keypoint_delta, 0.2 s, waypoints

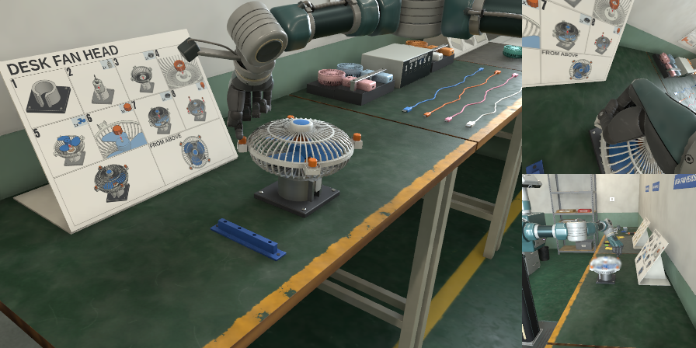R -29 343 884, 0 100 0, -11 0 99, 0, tips 31 54 83, 19 39 121, 6 44 74, -10 40 66, -22 39 60. Base. Camera 478, 1 43 90, 100 -2 0

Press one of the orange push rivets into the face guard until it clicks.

R497505500500500499500500499t491491498i498509504m500500500r500500500l500500500 B500500500
